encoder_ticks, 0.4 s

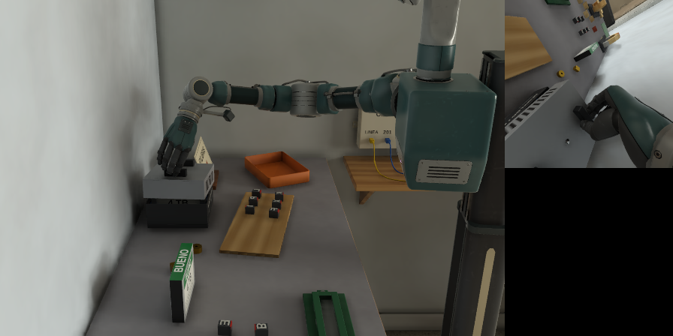R joints 73 38 -63 70 102 -70 -82, 667 -127 160, 37 5 -93, -15 99 0, 9, tips 16 34 124, 19 59 125, 4 58 124, -12 53 121, -28 56 109. Torso joints 655. Base. Camera 273 1168 690, 13 -92 -37, -99 -14 -1
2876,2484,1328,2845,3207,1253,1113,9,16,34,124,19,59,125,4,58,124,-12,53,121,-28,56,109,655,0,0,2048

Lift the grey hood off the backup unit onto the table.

2951,2488,1327,2870,3223,1205,1178,0,21,77,98,20,35,113,4,46,119,-12,50,119,-28,57,109,656,0,0,2048
